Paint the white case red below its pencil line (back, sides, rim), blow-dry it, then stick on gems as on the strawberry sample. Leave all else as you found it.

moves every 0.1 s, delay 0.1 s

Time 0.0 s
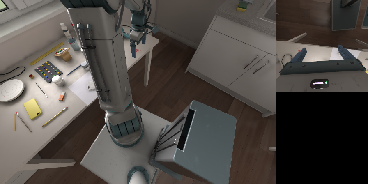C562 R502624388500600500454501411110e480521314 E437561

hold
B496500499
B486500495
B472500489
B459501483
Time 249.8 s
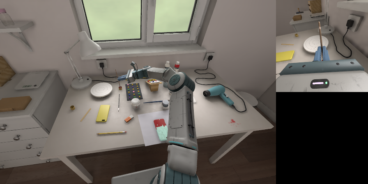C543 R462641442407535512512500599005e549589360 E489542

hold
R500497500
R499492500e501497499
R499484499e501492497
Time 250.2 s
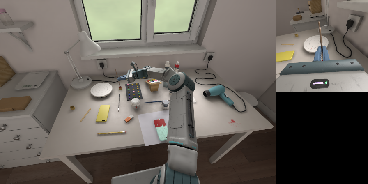C543 R462640442407535512512500599005e549589360 E489542

R500479497500500499500e501486495
R508481488499499496500
R516487478499498492500
R526494468499497488500
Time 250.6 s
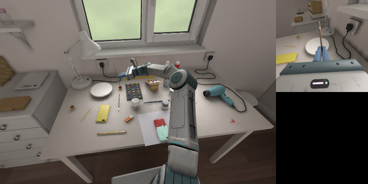C543 R463633440408537511512500599005e550583357 E489542

R530499461499496485500
R533501457498496484500
R534502457498495484500
R534502457499495483500
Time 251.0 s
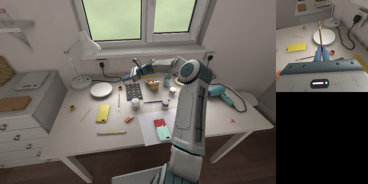C543 R475632425416554507508499600005e555565347 E489542

R534502457499496483500
R535502457499496483500e498464466
R535504457499495484500
R535508458500495484500
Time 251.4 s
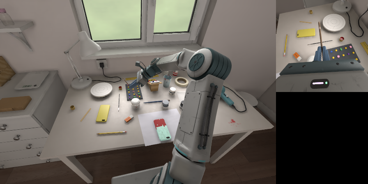C543 R489633407431573502502500600005e554549333 E489542

R535511457500496483500
R535513458500496483500
R535514458500496484500
R536514458501496484500
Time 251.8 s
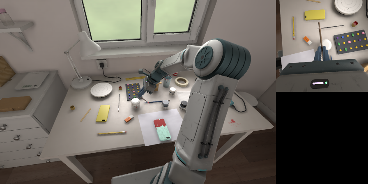C543 R505638388452588498496500600005e550535316 E489542

R536514458501496483500
R535513458501496483500
R535513459501496484500
R536513459501496484500
